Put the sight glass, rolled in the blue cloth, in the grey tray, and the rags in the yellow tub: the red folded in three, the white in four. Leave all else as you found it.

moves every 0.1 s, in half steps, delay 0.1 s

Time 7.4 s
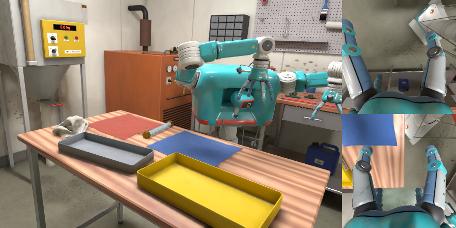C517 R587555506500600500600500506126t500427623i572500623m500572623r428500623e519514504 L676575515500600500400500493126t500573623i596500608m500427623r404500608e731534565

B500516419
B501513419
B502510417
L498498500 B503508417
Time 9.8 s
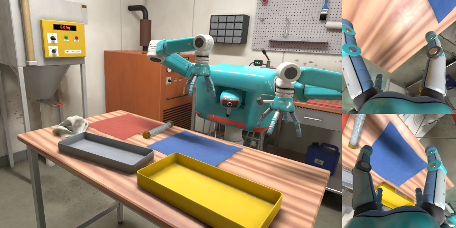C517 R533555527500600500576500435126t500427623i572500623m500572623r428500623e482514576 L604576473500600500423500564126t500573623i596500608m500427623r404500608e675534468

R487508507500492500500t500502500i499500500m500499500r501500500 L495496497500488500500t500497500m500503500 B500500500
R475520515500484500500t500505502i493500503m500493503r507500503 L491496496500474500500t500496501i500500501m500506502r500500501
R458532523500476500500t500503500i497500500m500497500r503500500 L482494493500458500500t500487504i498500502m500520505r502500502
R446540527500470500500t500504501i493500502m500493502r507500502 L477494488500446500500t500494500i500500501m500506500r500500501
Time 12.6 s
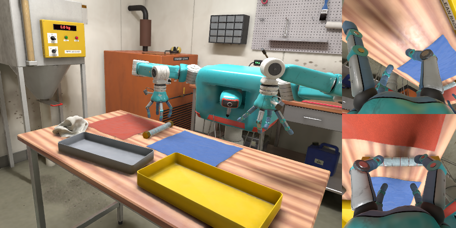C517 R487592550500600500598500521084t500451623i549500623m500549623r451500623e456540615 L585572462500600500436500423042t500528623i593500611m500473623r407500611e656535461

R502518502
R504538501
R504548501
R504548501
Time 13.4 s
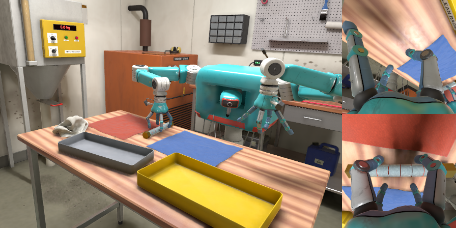C517 R488606550500600500598500521084t500451623i549500623m500549623r451500623e456547614 L585572462500600500436500423042t500528623i593500611m500472623r407500611e656535461

R502512500
hold
hold
Rt500504500i496500500m500496500r504500500
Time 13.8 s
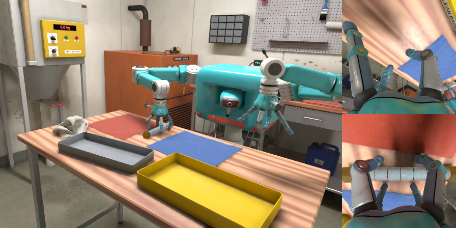C517 R488609550500600500598500522084t500451623i549500623m500549623r451500623e456549614 L585572462500600500436500423042t500528623i593500611m500472623r407500611e656535461

Rt500505500i495500500m500495500r505500500
Rt500505500i495500500m500495500r505500500
Rt500505500i495500500m500495500r505500500
Rt500505500i495500500m500495500r505500500
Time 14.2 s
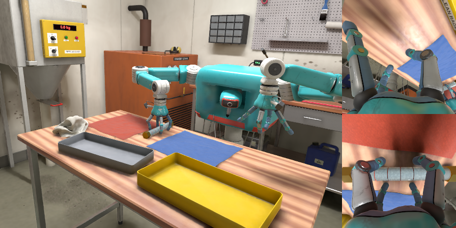C517 R488609550500600500598500522075t500456623i545500623m500545623r455500623e456549614 L585572462500600500436500423042t500528623i593500611m500472623r407500611e656535461

R500498502t500505500i495500500m500495500r505500500
Rt500505500i495500500m500495500r505500500
Rt500505500i495500500m500495500r505500500
Rt500505500i495500500m500495500r505500500
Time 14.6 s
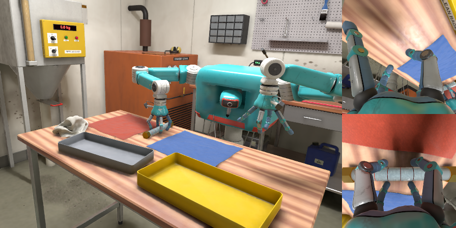C517 R488609550500600500598500522064t500462623i539500623m500539623r461500623e456549614 L585572462500600500436500423042t500528623i593500611m500472623r407500611e656535461

Rt500505500i495500500m500495500r505500500
Rt500505500i495500500m500495500r505500500
Rt500505500i495500500m500495500r505500500
Rt500505500i495500500m500495500r505500500
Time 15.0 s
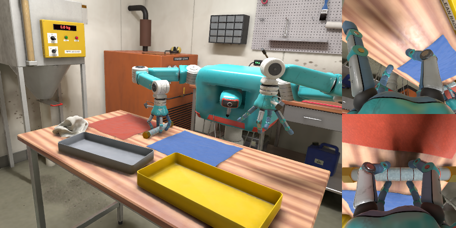C517 R488609550500600500598500522054t500467623i535500623m500535623r465500623e456549614 L585572462500600500436500423042t500528623i593500611m500472623r407500611e656535461

Rt500505500i495500500m500495500r505500500
Rt500505500i495500500m500495500r505500500
Rt500505500i495500500m500495500r505500500
Rt500499500i495500500m500495500r500500499
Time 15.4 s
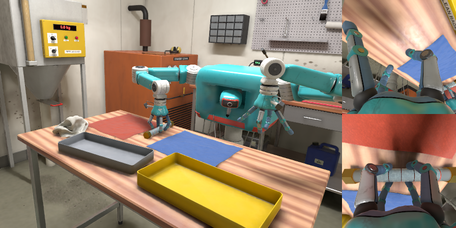C517 R488609550500600500598500522043t500473623i529500623m500529623r471500624e456549614 L585572462500600500436500423042t500528623i593500611m500472623r407500611e656535461

Rt500504498i494500498m500494498r507500498
Rt500511496i485500494m500484494r517500494
Rt500518492i477500489m500477489r525500489
Rt500518492i476500488m500476488r525500488
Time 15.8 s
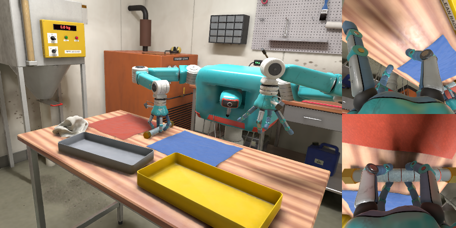C517 R488609550500600500598500522039t500474623i527500623m500527623r473500623e456549614 L585572462500600500436500423042t500528623i593500611m500472623r407500611e656535461

Ri477500489m500477489r524500489
Rt500516493
Ri478500490
hold
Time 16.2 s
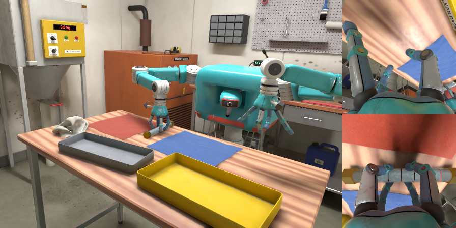C517 R488609550500600500598500522037t500475622i526500622m500526622r473500622e456549614 L585572462500600500436500423042t500528623i593500611m500472623r407500611e656535461

hold
hold
R500494502
hold
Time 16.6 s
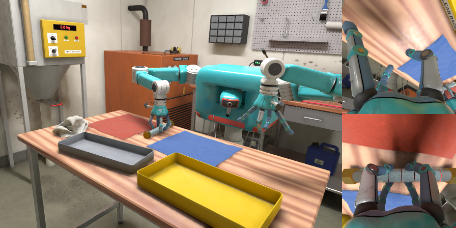C517 R488609550500600500598500522037t500475622i526500622m500526622r473500622e456549614 L585572462500600500436500423042t500528623i593500611m500472623r407500611e656535461

R500494502
hold
hold
R500478502
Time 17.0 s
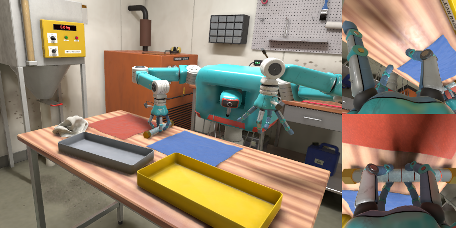C517 R488609550500600500598500522037t500475622i526500622m500526622r473500622e456549614 L585572462500600500436500423042t500528623i593500611m500472623r407500611e656535461

R500460502
R502446502
R504438499500498500500
R516440491500488500500
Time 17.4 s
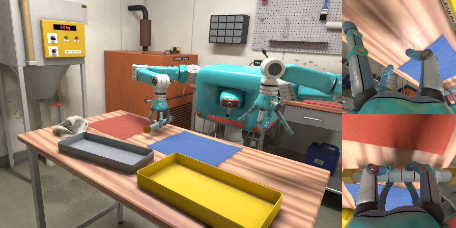C517 R488601550500600500598500522037t500475622i526500622m500526622r473500622e456546614 L585572462500600500436500423042t500528623i593500611m500472623r407500611e656535461

R531450480500474500500
R544468467500462500500
R551484461500456500500e516492440
R555492458500454500500
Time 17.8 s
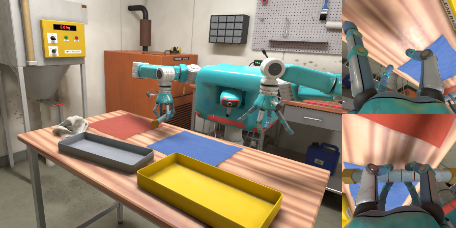C517 R495592544500600500591500542037t500475622i526500622m500526622r473500622e457542608 L585572462500600500436500423042t500528623i593500611m500472623r407500611e656535461

R555494458500452500500 L500498502
R557496460500452500500
R557492458498452500500
R557492460498452500500i478499490m499478490r523499490
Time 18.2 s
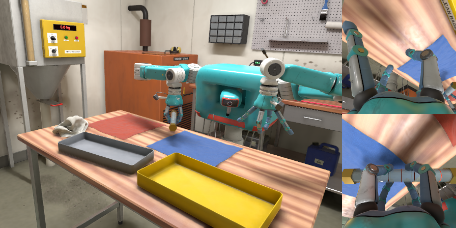C517 R507592535500600500570500571037t500475622i526500622m500526622r473500622e462542594 L585572462500600500436500423042t500528623i593500611m500472623r407500611e656534461

R555494460500452500500
R555494458500454500500
R555494458500454500500i478499490m499478490r523499490
R557492458500452500500i478499490m499478490r523499490
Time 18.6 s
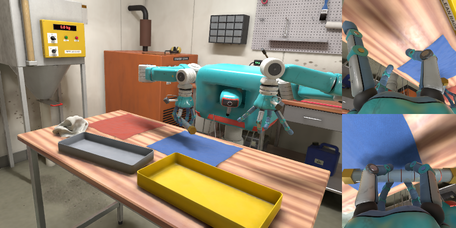C517 R519591525500600500541500591037t500475622i526500622m500526622r473500622e469543581 L585572462500600500436500423042t500528623i593500611m500472623r407500611e656534461

R557492460500452500500i478499490m499478490r523499490
R555492460498452500500i478499490m499478490r523499490
R553494461498454498500i478499490m499478490r523499490
R546494466500460498500i478498490m499478490r523498490
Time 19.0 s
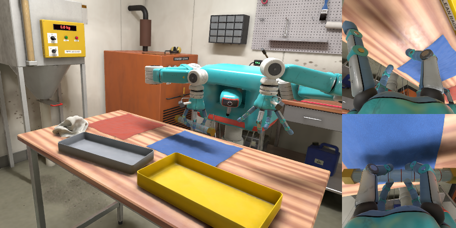C517 R530591516500600500506500600037t500475622i526500622m500526622r473500622e479543569 L585572462500600500436500423042t500528623i593500611m500472623r407500611e656534461

R538494474500470500500i478498490m499478490r523498490
R522494485498484500500i478498490m499478490r523498490
R507494496498494500500i478498490m499478490r523498490
Ri478498490m499478490r523498490
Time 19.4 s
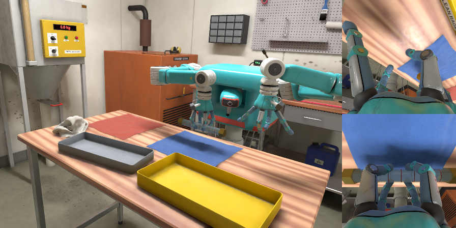C517 R537591511500600500487500599037t500475622i526500622m500526622r473500622e486542563 L585572462500600500436500423042t500528623i593500611m500472623r407500611e656534461

Ri478498490m499478490r523498490
Ri478498490m499478490r523498490
Ri478498490m499478490r523498490
Ri478498490m499478490r523498490
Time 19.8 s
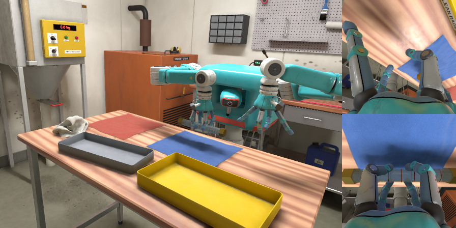C517 R537590511500600500487500599037t500475622i526500622m500526622r473500622e486542563 L585572462500600500436500423042t500528623i593500611m500472623r407500611e656534461

R500498502i478498490m499478490r523498490
Ri478498490m499478490r523498490
Ri478498490m499478490r523498490
Ri478498490m499478490r523498490
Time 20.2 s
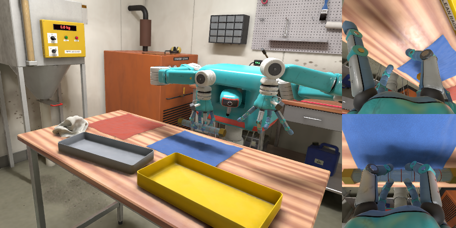C517 R537591511500600500487500599037t500475622i526500622m500526622r473500622e486543563 L585572462500600500436500423042t500528623i593500611m500472623r407500611e656534461

Ri478498490m499478490r523498490
R500504502i478498490m499478490r523498490
R500522502i478498490m499478490r523498490
R500536502i478498490m499478490r523498490
R502544502i478498490m499478490r523498490
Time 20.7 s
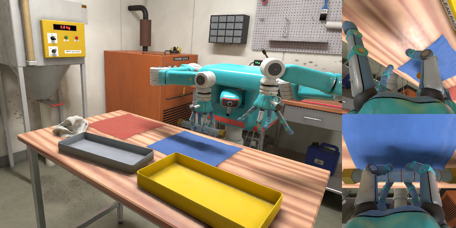C517 R536593511500600500487500599037t500475622i526500622m500526622r473500622e486544563 L585572462500600500436500423042t500528623i593500611m500472623r407500611e656534461

R502542502i478498490m499478490r523498490e502520498
R502536502i478498490m499478490r523498490e502516498
R500528502i478498490m499478490r523498490e500514500
R500522502i478498490m499478490r523498490
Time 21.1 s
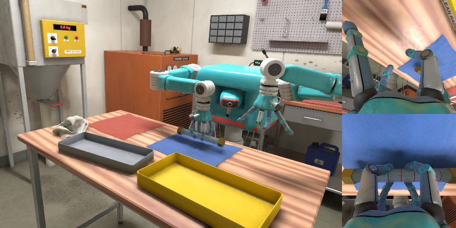C517 R536603511500600500487500599037t500475622i526500622m500526622r473500622e486549563 L585572462500600500436500423042t500528623i593500611m500472623r407500611e655535461

R500518502i478498490m499478490r523498490
R502514502i478498490m499477490r523498490
R502510502t500509497i488499496m499488496r512499496
R500504502t500501500i499500500m500499500r501500500
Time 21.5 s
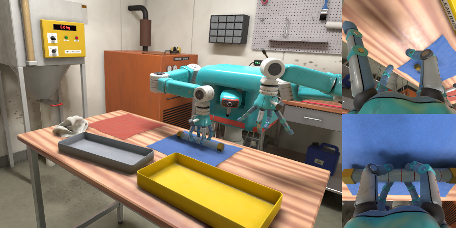C517 R536608511500600500487500599037t500475622i526500622m500526622r473500622e486551563 L585572462500600500436500423042t500528623i593500611m500472623r407500611e656535461

Rt500498500i501500500m500501500r499500500
Rt500497500i502500500m500502500r498500500
Rt500497499i503500499m500503499r497500499
Rt500492500i508500500m500508500r492500500
